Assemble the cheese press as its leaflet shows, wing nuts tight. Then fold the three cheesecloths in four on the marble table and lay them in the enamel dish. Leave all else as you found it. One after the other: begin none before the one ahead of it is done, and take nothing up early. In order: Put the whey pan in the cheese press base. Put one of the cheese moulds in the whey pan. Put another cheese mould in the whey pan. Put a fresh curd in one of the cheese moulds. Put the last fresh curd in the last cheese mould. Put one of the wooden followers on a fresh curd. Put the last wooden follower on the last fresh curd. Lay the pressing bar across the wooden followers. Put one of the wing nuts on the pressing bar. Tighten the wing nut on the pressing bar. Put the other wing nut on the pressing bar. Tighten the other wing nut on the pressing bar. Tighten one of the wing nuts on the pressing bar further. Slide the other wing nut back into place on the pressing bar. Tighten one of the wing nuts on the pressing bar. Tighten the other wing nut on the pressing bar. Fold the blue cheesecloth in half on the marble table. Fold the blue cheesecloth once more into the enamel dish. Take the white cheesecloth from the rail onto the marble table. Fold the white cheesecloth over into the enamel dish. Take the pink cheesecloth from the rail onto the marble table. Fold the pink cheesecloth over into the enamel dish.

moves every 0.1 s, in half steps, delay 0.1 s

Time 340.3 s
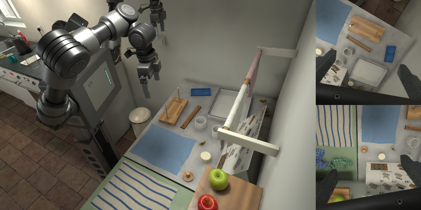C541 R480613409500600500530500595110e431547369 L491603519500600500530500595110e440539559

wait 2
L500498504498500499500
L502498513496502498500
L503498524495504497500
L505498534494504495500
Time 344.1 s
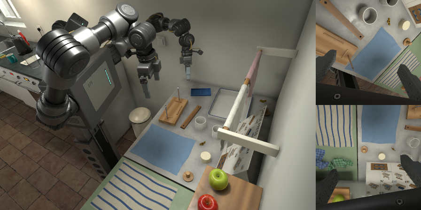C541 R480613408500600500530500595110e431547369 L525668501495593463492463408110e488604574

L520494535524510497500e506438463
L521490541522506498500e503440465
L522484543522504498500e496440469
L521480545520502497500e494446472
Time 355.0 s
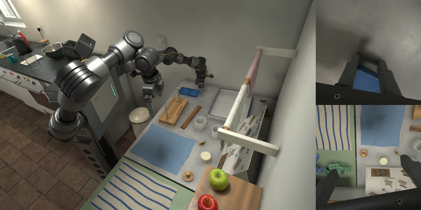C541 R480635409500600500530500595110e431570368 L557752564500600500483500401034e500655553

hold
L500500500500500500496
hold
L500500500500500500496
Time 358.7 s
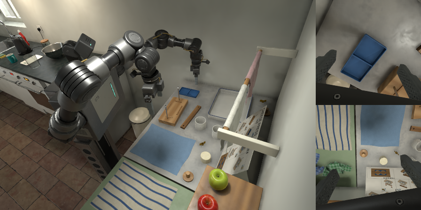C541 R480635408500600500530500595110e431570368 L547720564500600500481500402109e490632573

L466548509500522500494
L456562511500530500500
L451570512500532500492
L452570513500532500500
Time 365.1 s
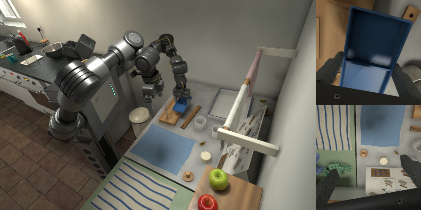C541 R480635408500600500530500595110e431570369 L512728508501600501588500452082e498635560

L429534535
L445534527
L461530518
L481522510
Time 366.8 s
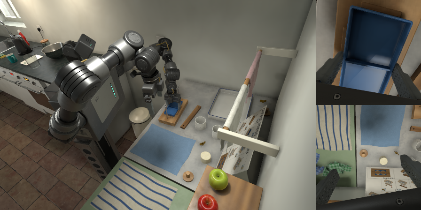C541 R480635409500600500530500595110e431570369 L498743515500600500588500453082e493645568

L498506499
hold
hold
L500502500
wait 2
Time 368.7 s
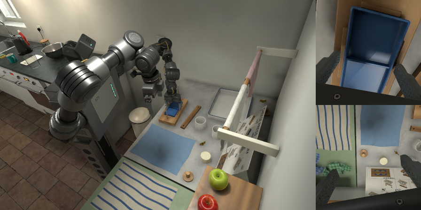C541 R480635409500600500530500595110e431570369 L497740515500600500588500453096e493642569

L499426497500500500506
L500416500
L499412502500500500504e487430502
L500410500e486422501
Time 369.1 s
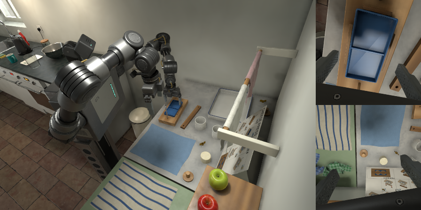C541 R480635408500600500530500595110e431570369 L497727515500600500588499453102e491635571

L501412498e484426501
L500420500502500501500e483438502
L500430500502500501503e482436500
L500450500e486452497
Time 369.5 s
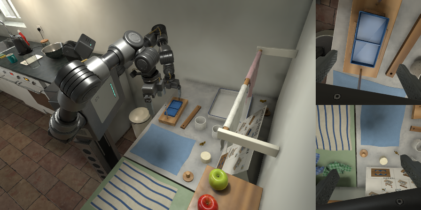C541 R480635408500600500530500595110e431570369 L497709515501600500588499453106e488620572

L500468500
L500486500
hold
L500500500
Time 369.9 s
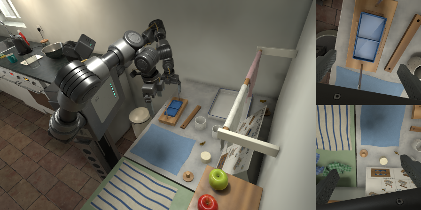C541 R480635409500600500530500595110e431570369 L497702515500600500588500453109e486614571

hold
hold
L505500494
L513500484
L527500471
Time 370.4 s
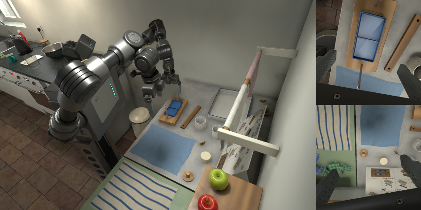C541 R480635409500600500530500595110e431570369 L498702514500600500588500453109e487614570

L540498458
L550498447
L554498440
L558500438e533492434
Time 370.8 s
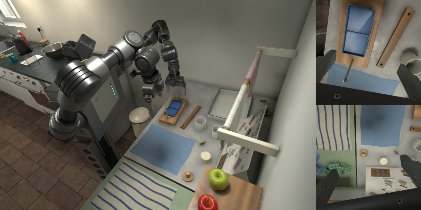C541 R480635409500600500530500595110e431570369 L508702504500600500588500453109e493612560

L560504437498500499497e530494430
L561506440e528498429
L559508440
L559510440500500500497
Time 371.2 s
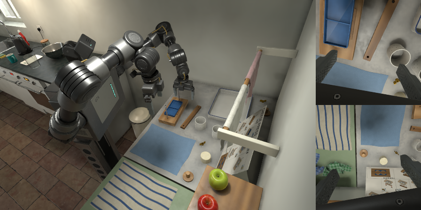C541 R480635409500600500530500595110e431570369 L520703492500600500588500453106e499612545

L559512439500500500495
L561510440
L560510441
L553510447
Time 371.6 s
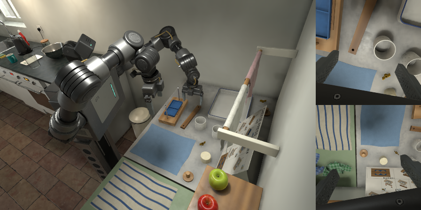C541 R480635408500600500530500595110e431570369 L532705480499600500588501453101e503615530

L545508454499500497497
L534506466
L523504478
hold
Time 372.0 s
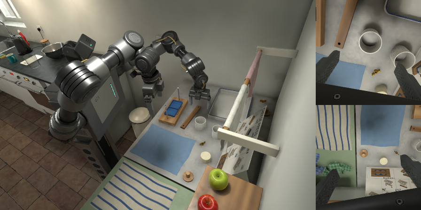C541 R480635408500600500530500595110e431570369 L539706472500600500588500453098e505617520

hold
hold
L500498500
L500500500
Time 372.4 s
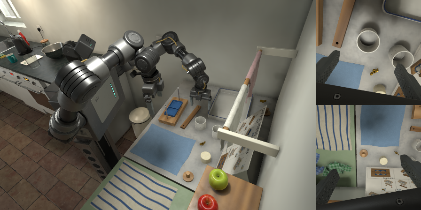C541 R480635409500600500530500595110e431570369 L540706472500600500588500453098e505617519

R500508500e500508500 L500508500e497502496
R500524500e500524500 L500524500e497518496
R500542500e501540498 L500540500e499538497
R500554500e503550495 L500554500e501550498
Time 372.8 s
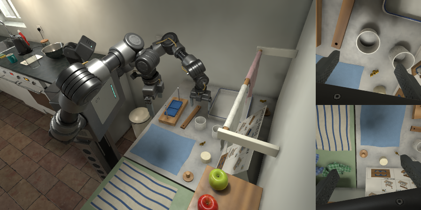C541 R480640409500600500530500595110e431574368 L540711472500600500588500453098e505621519

R500556500e503552495 L500556500e503552499
R500550500e502550496 L500552500e501550498
R500548500e501548498 L498546499e500548500
R500544500e500544500 L498544499e500546500
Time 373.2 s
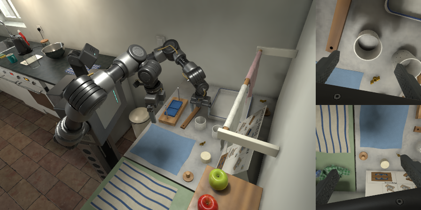C541 R480650409500600500530500595110e432584368 L540721472500600500588500453098e505631519

R500544500e500544500 L500542500e500544500
R500536500e495540504 L500536500e498540499
R500524500e494530508 L500524500e498528499
hold
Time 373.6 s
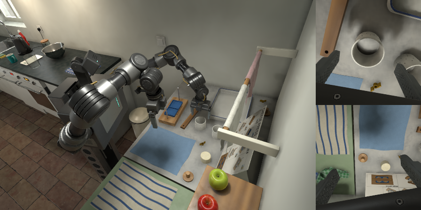C541 R480658408500600500530500595110e431592368 L540729472500600500588500453098e505639519

R497498501
hold
hold
hold
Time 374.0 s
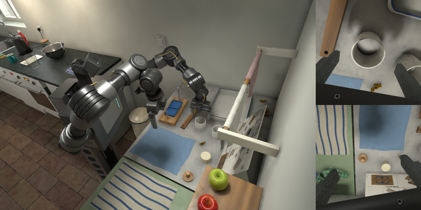C541 R479658409500600500530500595110e431592369 L540729472500600500588500453098e505639519

L500508500
L500516500
L499532502
L501546503
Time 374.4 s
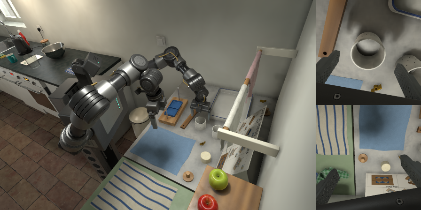C541 R480658409500600500530500595110e431592369 L540732472500600500588500453098e505641519

L501554503
L500552500
L500540500
L499526502502500501500
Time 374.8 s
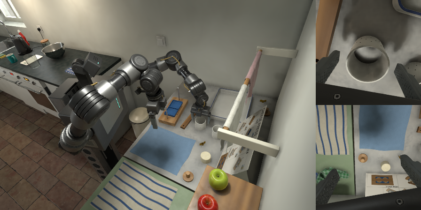C541 R480658409500600500530500595110e431592369 L540742472500600500588500453098e507647518

L500512500
hold
hold
hold
L500498500498500499488
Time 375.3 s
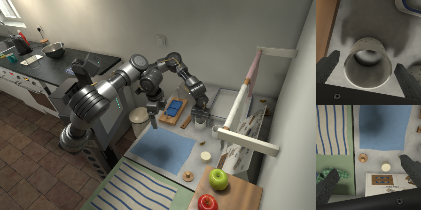C541 R480658409500600500530500595110e431592369 L540744472500600501588501453098e507648517

hold
L500500500
hold
L500500500502500501487
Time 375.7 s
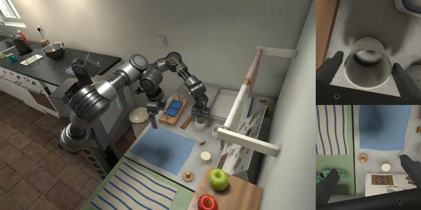C541 R480658409500600500530500595110e431592369 L540743472500600500588500453086e507648518

hold
hold
hold
L500500500498500499497
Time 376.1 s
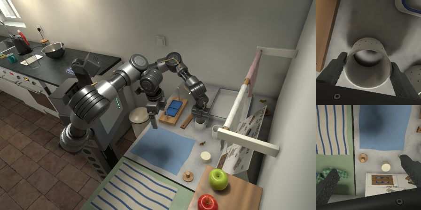C541 R480658408500600500530500595110e431592369 L540743472500600501588501453073e507648517

hold
L500500500500500500497
hold
L500500500500500500497
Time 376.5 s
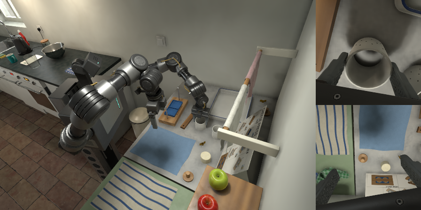C541 R480658409500600500530500595110e431592369 L540743472500600500588500453071e507648518

hold
hold
L498492499
L498484499
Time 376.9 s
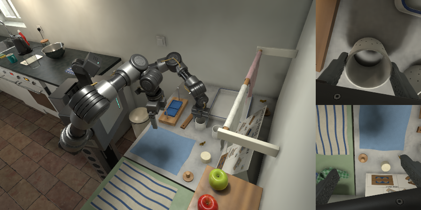C541 R480658409500600500530500595110e431592369 L540743472500600500588500453071e507648518

L500466500
L499452502
L492442507
L481444515
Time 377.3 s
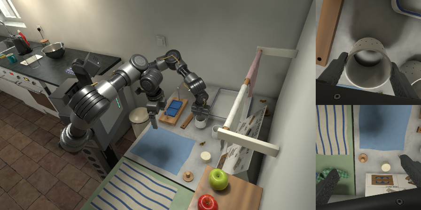C541 R480658409500600500530500595110e431592369 L540736472500600500588500453071e506645519

L466450530e486458544
L454462544
L441472557
L433478562
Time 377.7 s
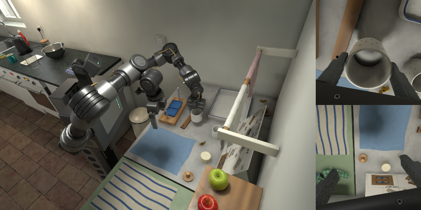C541 R480658408500600500530500595110e431592369 L531727480500600500588500453071e503636531

L429480566
L426482563499502502500
L424488559e472488575
L422492554e471488568
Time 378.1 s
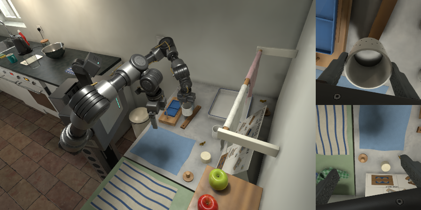C541 R480658409500600500530500595110e431592369 L516723493500600499588499452071e498634548

L417496551
L416498548
L421504542
L434510535
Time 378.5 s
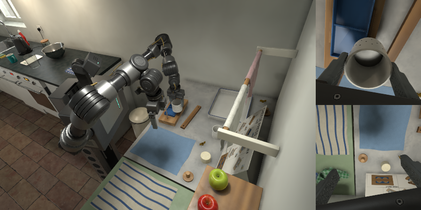C541 R480658409500600500530500595110e431592369 L500723503500600499588499452071e492634560

L453518525
L469520515
L485520508
L494514503
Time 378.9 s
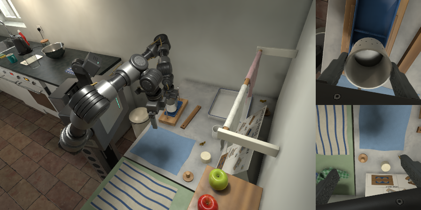C541 R480658409500600500530500595110e431592369 L493727507500600500588500452071e491637564

hold
L498502499
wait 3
L500502500
L500504500
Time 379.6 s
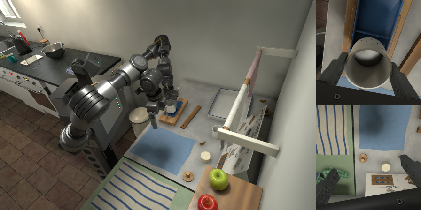C541 R480658409500600500530500595110e431592369 L493728507500600500588500452071e491637564

L500508500
L501512498
L501516498500498500500e505502491
L501518498e506506489
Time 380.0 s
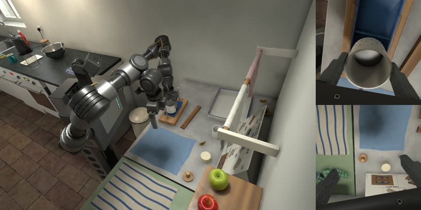C541 R480658409500600500530500595110e431592369 L493730507500600500588500452071e492638563

L501516498
L498514499501500498500
L500510500
L498508499
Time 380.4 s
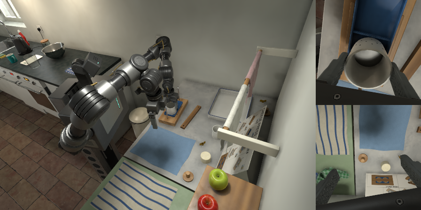C541 R480658409500600500530500595110e431592369 L493733506500600500588500453071e493640562

hold
hold
L500502500
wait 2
L500502500500500500521
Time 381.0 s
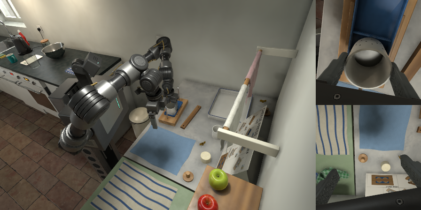C541 R480658409500600500530500595110e431592369 L493734506500600500588500453071e494640561

hold
hold
hold
hold
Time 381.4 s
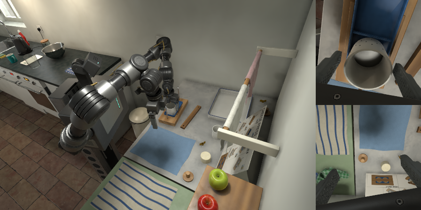C541 R480658409500600500530500595110e431592369 L493734506500600500588500453092e494640561

hold
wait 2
L500492500
L500484500
L499468502
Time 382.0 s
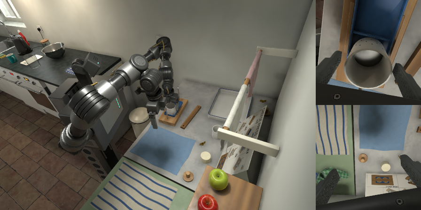C541 R480658409500600500530500595110e431592369 L493732506500600500588500453092e493639562

L499458502
L500450500
L500452500
L500462500
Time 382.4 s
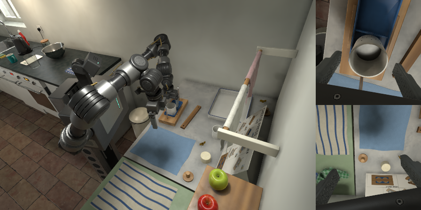C541 R480658409500600500530500595110e431592369 L493723507500600500588500453092e490634564

L500476500
L500490500
L500496500
hold
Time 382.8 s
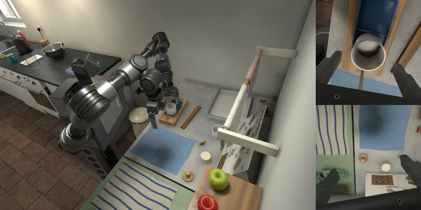C541 R480658409500600500530500595110e431592369 L493720507500600500588500453092e489632564

hold
B504500500
B515500500
B526500500
B528500500
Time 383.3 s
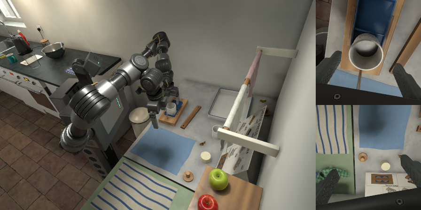C541 R482657408501600500530500595110e433592368 L495720506501600500588499453092e491632563

B518500500
hold
hold
hold
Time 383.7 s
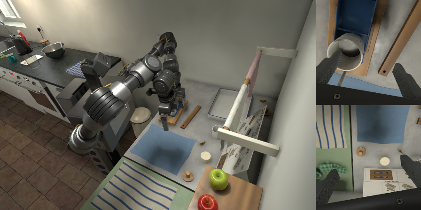C541 R491659405499600500530500595110e441592366 L504721503499600501588501453092e499632561

hold
hold
hold
hold
